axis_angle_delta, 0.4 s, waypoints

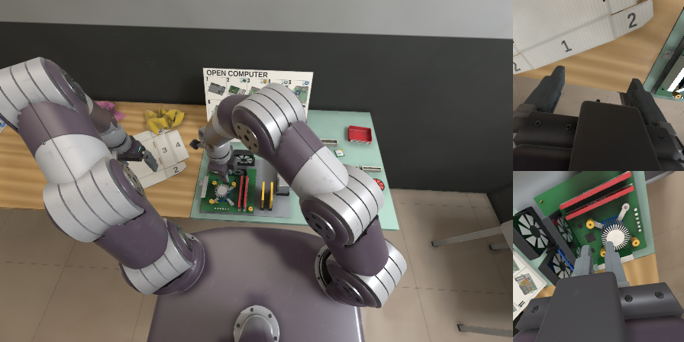R 361 130 130, 0 -2 -100, -98 21 0, 21. L 369 426 152, 1 0 -100, 0 -100 0, 94. Base. Camera 8 6 813, 48 2 -88, 5 -100 0

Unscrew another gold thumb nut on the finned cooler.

right position: 1.0 5.7 -4.5; rotation: 0.05 -0.03 -1.00 17.1
left position: 0.0 0.0 0.0
base: 0.0 0.0 0.0
